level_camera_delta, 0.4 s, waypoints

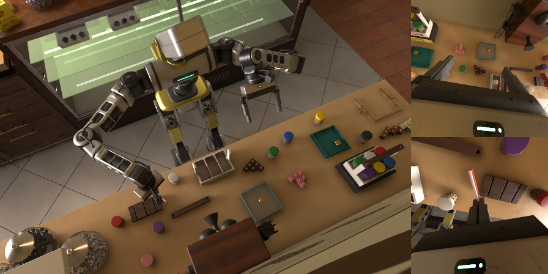R -279 1051 294, 0 100 0, -64 -1 -77, 2. L 161 818 514, 25 70 -67, -94 0 -34, 110. Base. Camera 1165, -6 89 46, 100 7 0

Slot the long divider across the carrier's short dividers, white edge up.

R596450567500450500499 L500500500
